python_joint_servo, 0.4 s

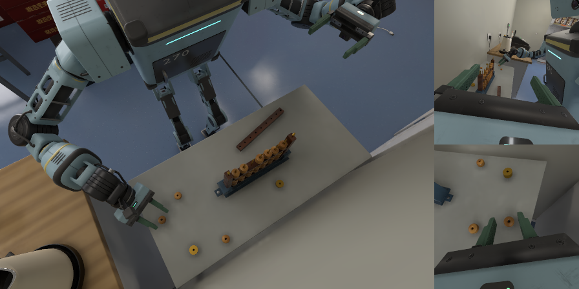R joints 28 61 -10 119 -120 55 2, 498 -342 857, 59 32 -74, 48 -88 0, 46. L joints 31 52 27 117 -42 80 -49, 374 306 1136, 14 -99 -7, -99 -14 -5, 110. Torso joints 416. Base. Camera 649 -208 1595, -34 19 -92, 51 86 -1
right.servo_j([0.491, 1.064, -0.180, 2.073, -2.095, 0.968, 0.031])
right.gripper.move(0.046)
left.servo_j([0.538, 0.902, 0.464, 2.047, -0.739, 1.402, -0.856])
left.gripper.move(0.110)
torso.move(0.416)
base.move(0.000, 0.000, 0.000)

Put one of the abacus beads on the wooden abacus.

right.servo_j([0.495, 1.035, -0.207, 2.037, -2.117, 0.945, 0.005])
